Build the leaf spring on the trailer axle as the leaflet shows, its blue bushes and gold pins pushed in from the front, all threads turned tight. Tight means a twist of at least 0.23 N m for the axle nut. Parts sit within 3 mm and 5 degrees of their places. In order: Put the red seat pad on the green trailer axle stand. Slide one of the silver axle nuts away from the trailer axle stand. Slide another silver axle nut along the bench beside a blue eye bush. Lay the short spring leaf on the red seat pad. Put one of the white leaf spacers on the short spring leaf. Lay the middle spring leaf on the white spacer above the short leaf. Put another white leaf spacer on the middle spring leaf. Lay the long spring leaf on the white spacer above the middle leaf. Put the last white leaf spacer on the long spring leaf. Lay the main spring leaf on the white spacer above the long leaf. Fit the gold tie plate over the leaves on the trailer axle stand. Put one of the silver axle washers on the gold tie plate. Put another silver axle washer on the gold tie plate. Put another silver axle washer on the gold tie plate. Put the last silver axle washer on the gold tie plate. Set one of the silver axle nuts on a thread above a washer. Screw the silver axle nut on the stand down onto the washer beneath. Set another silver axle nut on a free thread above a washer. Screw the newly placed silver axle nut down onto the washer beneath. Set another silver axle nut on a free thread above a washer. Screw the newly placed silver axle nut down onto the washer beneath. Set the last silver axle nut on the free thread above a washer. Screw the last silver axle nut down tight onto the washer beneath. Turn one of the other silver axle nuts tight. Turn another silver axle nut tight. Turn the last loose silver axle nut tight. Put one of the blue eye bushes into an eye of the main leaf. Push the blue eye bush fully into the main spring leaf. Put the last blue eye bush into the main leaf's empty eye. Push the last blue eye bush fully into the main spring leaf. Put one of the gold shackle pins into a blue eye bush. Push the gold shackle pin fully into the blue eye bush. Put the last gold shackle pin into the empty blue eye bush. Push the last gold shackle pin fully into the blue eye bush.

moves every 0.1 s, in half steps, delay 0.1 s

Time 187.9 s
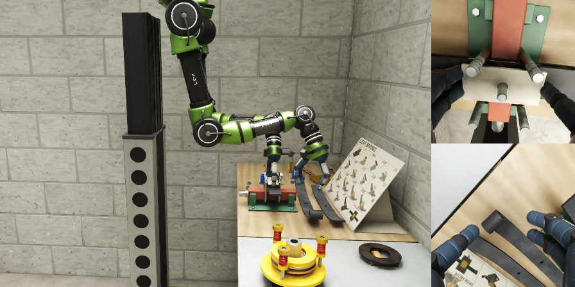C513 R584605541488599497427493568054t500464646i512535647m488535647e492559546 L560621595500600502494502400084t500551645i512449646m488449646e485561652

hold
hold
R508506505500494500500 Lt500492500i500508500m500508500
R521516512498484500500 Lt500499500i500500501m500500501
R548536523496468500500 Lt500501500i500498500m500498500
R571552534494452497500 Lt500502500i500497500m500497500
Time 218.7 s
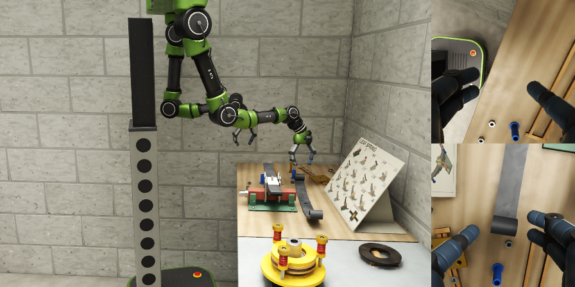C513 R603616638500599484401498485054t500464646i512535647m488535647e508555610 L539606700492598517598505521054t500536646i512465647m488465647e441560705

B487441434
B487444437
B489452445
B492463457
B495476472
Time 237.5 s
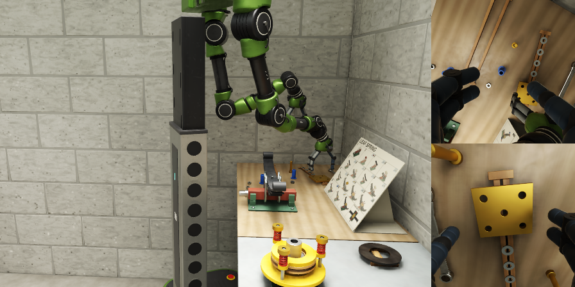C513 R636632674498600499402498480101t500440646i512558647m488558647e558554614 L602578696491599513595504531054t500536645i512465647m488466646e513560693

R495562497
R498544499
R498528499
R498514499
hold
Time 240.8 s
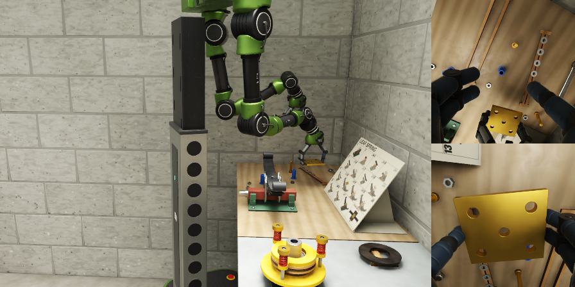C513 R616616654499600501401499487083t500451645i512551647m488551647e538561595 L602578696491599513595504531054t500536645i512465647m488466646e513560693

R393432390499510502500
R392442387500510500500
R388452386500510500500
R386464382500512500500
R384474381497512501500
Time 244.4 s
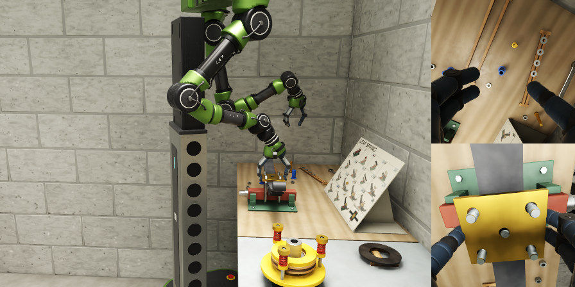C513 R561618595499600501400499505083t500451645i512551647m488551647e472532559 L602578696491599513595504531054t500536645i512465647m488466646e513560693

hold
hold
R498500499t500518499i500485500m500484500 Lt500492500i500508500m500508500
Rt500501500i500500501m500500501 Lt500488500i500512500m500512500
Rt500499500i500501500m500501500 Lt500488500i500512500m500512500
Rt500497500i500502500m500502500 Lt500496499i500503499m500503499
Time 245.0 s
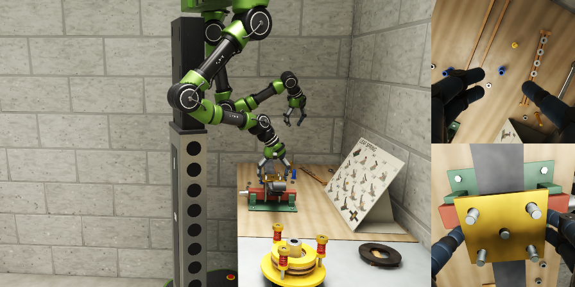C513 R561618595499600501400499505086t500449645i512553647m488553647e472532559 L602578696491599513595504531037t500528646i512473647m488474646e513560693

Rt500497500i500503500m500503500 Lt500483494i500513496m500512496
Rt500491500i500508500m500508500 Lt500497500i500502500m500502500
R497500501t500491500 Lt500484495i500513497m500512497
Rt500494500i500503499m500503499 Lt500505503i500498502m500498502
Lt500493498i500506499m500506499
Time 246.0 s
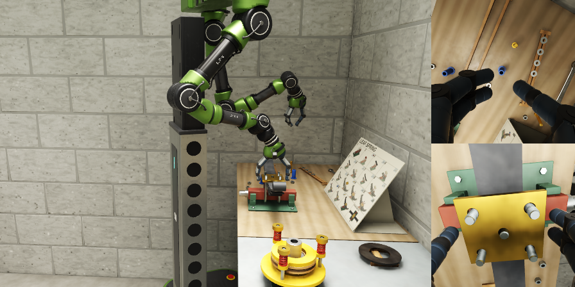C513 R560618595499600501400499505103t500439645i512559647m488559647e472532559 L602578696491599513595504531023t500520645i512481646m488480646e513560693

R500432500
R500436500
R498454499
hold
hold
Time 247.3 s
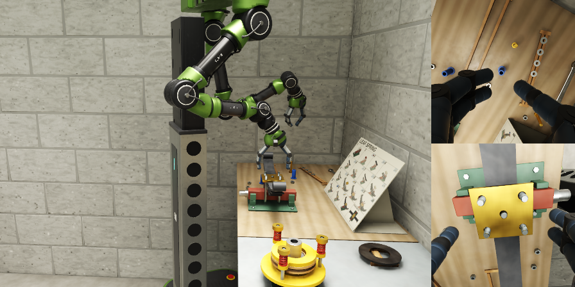C513 R561606595499600501400499505103t500439645i512559647m488559647e470529557 L602578696491599513595504531024t500521645i512481646m488480647e513560693

hold
R497498501 B499500495
B497499486
B494498474
B491497463
B489497453
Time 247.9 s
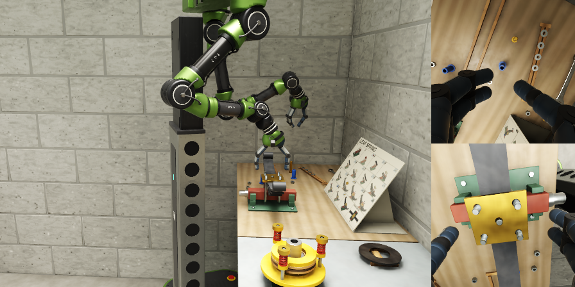C513 R557605592499600501401499510103t500439645i512559647m488559647e466529557 L604578690492599513596505527024t500521645i512481646m488480647e514560692

B487496444
B485496436
B483495429
B481495424
R498500501498500500500 B480495420
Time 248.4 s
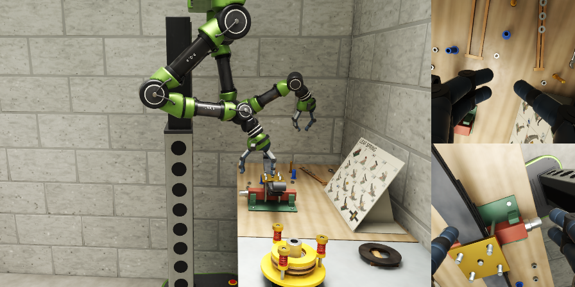C513 R539605575499600501405499532103t500439645i512559647m488559647e444529561 L606578661495599515600504505024t500521645i512481646m488480647e519560684

L498498502 B480495417
B480495415
B480495415
B480495417
B481495421
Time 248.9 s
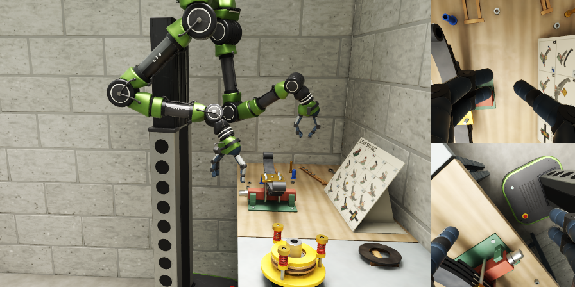C513 R510606560499600501419499558103t500439645i512559647m488559647e415529572 L599578623500599516597504475024t500521645i512481646m488480647e523560670

B482495425
B484495431
B486496438
B487497447
B489497456
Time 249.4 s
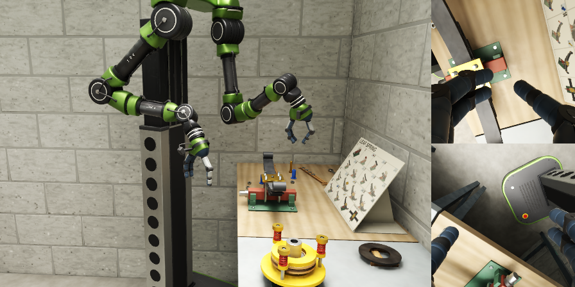C513 R483606555500600501436499576103t500439645i512559647m488559647e393529591 L584578594504599516588504452024t500521645i512481646m488480647e522560658

B492497466
B495498477
B497499488
hold
hold
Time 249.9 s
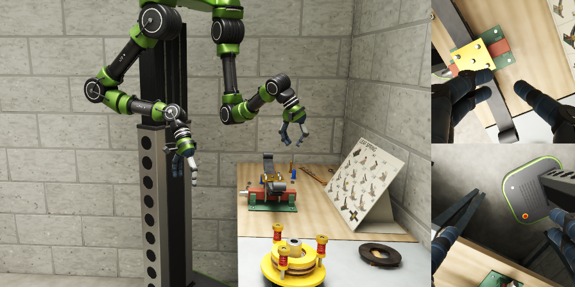C513 R472606555500600501443499582103t500439645i512559647m488559647e385529601 L577578584505599515583504444024t500521645i512481646m488480647e521560653

hold
hold
hold
L500500504500498500500
L504504518500492500500
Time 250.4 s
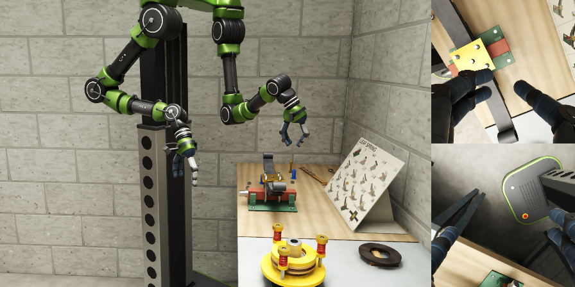C513 R473606555500600501443499582103t500439645i512559647m488559647e385529601 L578578584505599515583504444024t500521645i512481646m488480647e521560653

L514514540499482498500
L527526578497464497500
L539540614496446495500
L548548643496432495500
L551552655497426495500
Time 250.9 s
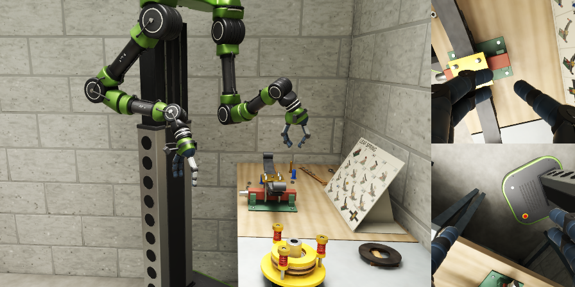C513 R473606555500600501443499582103t500439645i512559647m488559647e386529601 L582583598503599514593502464024t500521645i512481646m488480647e518561659

L555554658497424495500
L555556658497424495500
L555556658497422495500
L555556658497422495500
L554554660497422495500
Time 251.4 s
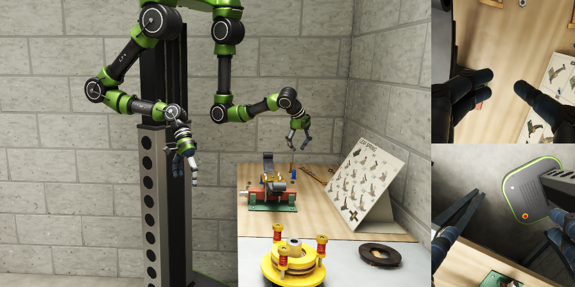C513 R473606555500600501443499582103t500439645i512559647m488559647e386529601 L594594630499599511598499518024t500521645i512481646m488480647e510561668

L555556659497424495500
L554554660497424495500
L555556659499424494500
L555554659499422494500
L555556659499422494500
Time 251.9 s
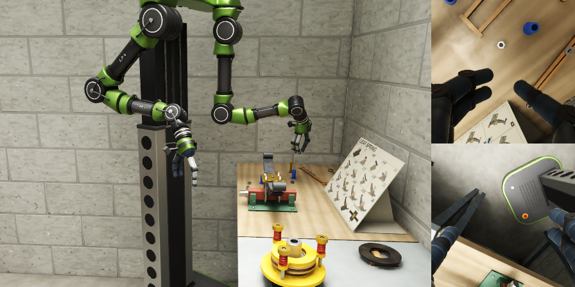C513 R473606555500600501443499582103t500439645i512559647m488559647e385529601 L605606663496600507574498568024t500521645i512481646m488480647e509561666

L555554659497422495500
L555554659497424495500
L555554659497424495500
L555554658497424495500
L554552656497424495500
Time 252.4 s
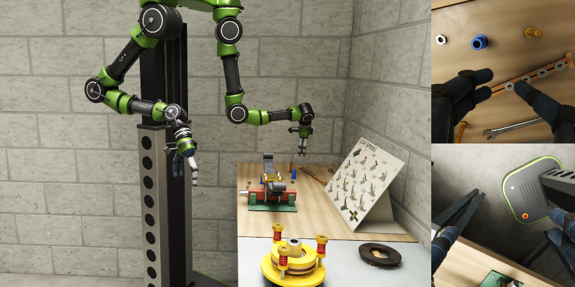C513 R473606555500600501443499582103t500439645i512559647m488559647e385529601 L616618696497600502527499596024t500521645i512481646m488480647e525560666

L550548647500428496500
L542538620500442496500
L529526583501458497500
L516512545
L505504520
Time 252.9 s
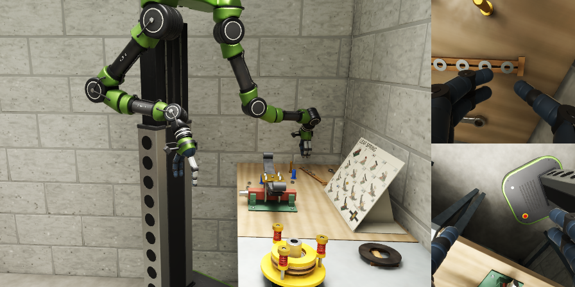C513 R473605556499600501443499582103t500439645i512559647m488559647e386529601 L625627722500600500483500599024t500521645i512481646m488480647e547554676

hold
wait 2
L499498498
hold
L499498498500498500500
L500498496
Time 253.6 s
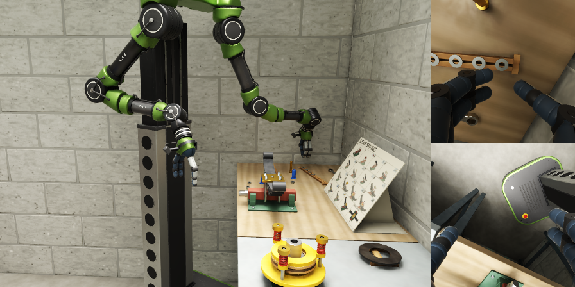C513 R473605556499600501443499582103t500439645i512559647m488559647e385529601 L625627723500600500481500598024t500521645i512481646m488480647e549553678

hold
hold
hold
hold
L498512501
L497528499
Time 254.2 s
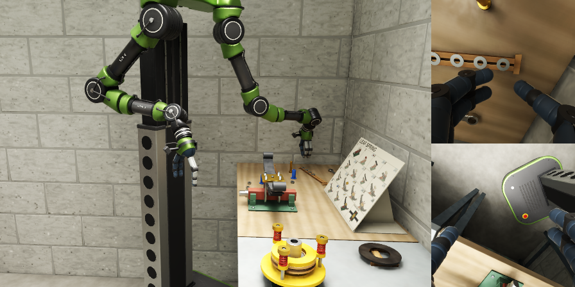C513 R473605555499600501443499582103t500439645i512559647m488559647e386529601 L626627723500600500481500598024t500521645i512481646m488480647e550553678

L497552499499502498500
L497568499
L497570499
L500558500
L499542498
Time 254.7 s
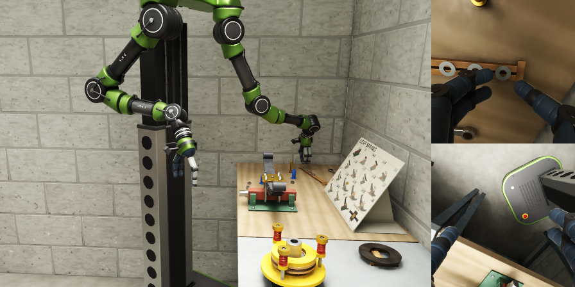C513 R473605556500600501443499582103t500439645i512559647m488559647e386529601 L625637723500600500481500598024t500521645i512481646m488480647e552552679

L499528498
L497514499
hold
hold
Lt500496500i500503500m500504500
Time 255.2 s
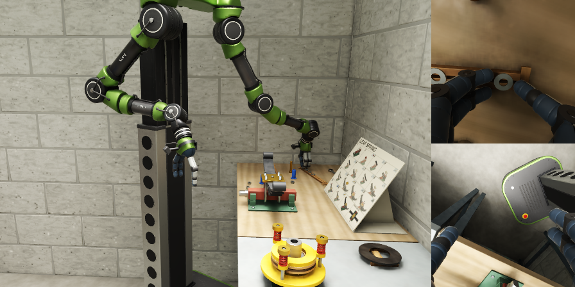C513 R473606555500600501443499582103t500439645i512559647m488559647e386529601 L626643723501600500482500598023t500521645i512481646m488480646e555550680

Li500504500
Lt500496500m500505500
Lt500501500i500504500m500504500
Li500504501m500504501
Li500504501m500504501
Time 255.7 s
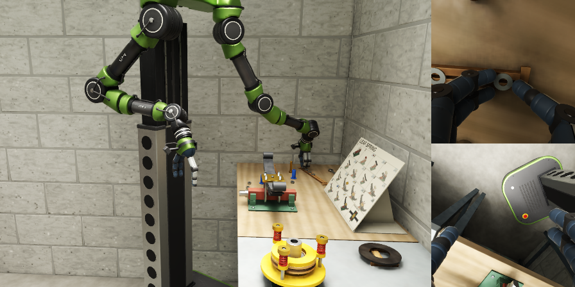C513 R473606555500600501443499582103t500439645i512559647m488559647e385529601 L626643723501600500481500598017t500519646i512484646m488484646e555550680

Li500504500m500504500
Li500505500m500506500
Li500505500m500506500
Li500505500m500505500
Li500504500m500504500
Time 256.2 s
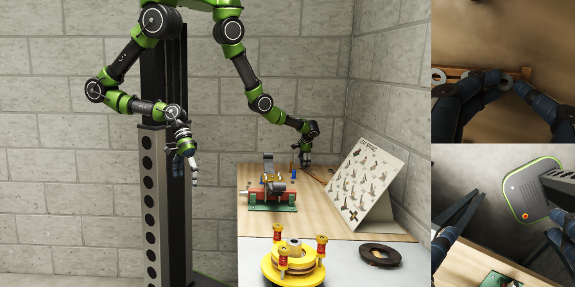C513 R473606555500600501443499582103t500439645i512559647m488559647e386529601 L626643723501600500481500598012t500520646i512491646m488492646e555550680

Lt500498500i500500499m500501500
L497502499t500494498i500501499m500502499
Lt500491497i500503498m500504498
Lt500491497i500505499
hold
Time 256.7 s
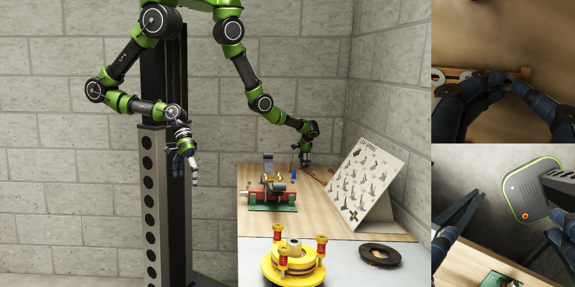C513 R473606555500600501443499582103t500439645i512559647m488559647e385529601 L626643723501600500481500598006t500518645i512494645m488496646e555550680

hold
L497488499i500504498
L497472497
L493446485500506500500
L485424467500516500500
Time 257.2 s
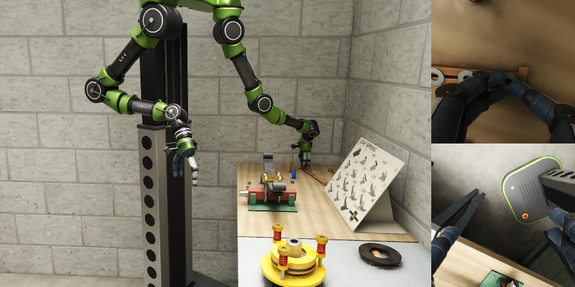C513 R473606556499600501443499582103t500439645i512559647m488559647e385529601 L626642723500600500481500598004t500516644i512494646m488496646e554551679

L468418431500534500500
L451424399500550500500
L438434370500564500500
L432442357500572500500
L431446349498574501500
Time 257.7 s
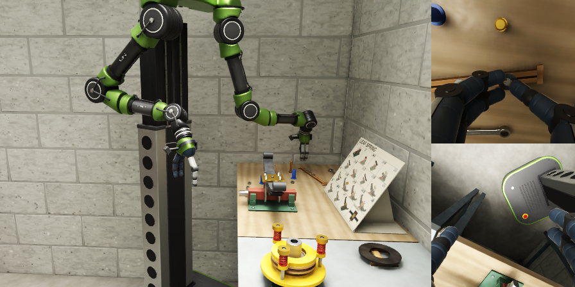C513 R473605555499600501443499582103t500439645i512559647m488559647e385529601 L619627708500600500506500600004t500516644i512494646m488496646e535558670

L431448349498576501500
L430450347498576501500
L430454347498578501500
L430458347498578501500
L430460347498578501500
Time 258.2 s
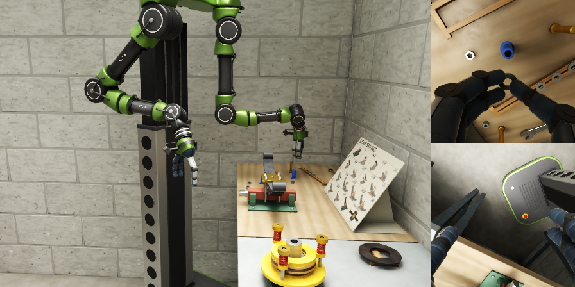C513 R473606555499600501443499582103t500439645i512559647m488559647e385529601 L605617677500600500557500583004t500516644i512494646m488496646e509561665

L429464345498578501500
L429466345498580501500
L428470344498580501500
L430472343498580501500
L430476343496580502500
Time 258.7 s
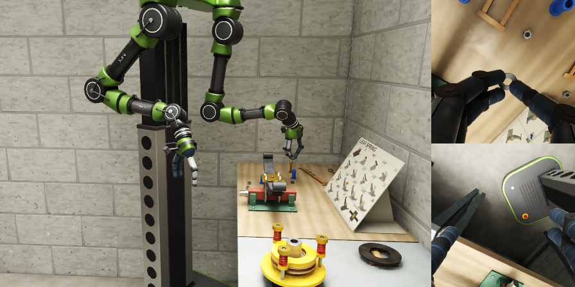C513 R473606555500600501443499582103t500439645i512559647m488559647e385529601 L591609645500600501592500539004t500516644i512494646m488496646e496559673

L430480343496580502500
L427482342496580502500
L429484341498580501500
L429486345498578501500
L435488354498572501500
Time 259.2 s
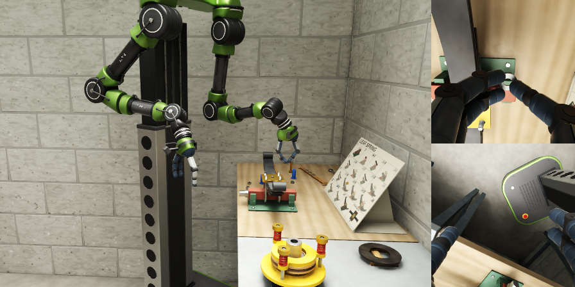C513 R473606555500600501443499582103t500439645i512559647m488559647e385529601 L576604613500600501599500483004t500516644i512494646m488496646e502559679

L446490382499558503500
L461492415499542503500
L477496451497524503500
L490498478496512502500
hold
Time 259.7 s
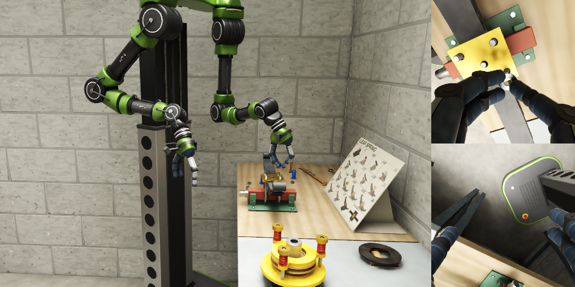C513 R473606555500600501443499582103t500439645i512559647m488559647e385529601 L566602590500600501585501447004t500516644i512494646m488496646e509561673

hold
hold
hold
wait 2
L499502503
hold
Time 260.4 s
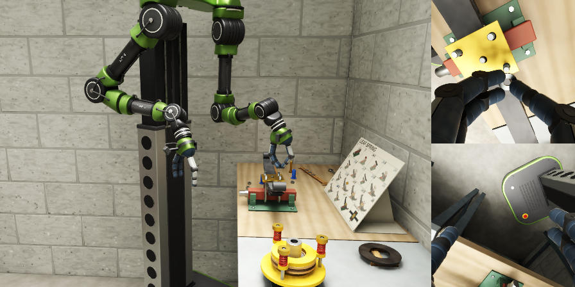C513 R473606555500600501443499582103t500439645i512559647m488559647e385529601 L566602589499600500584500445004t500516644i512494646m488496646e509561673

hold
L501500502
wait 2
L500510500
L501522502
L501540502
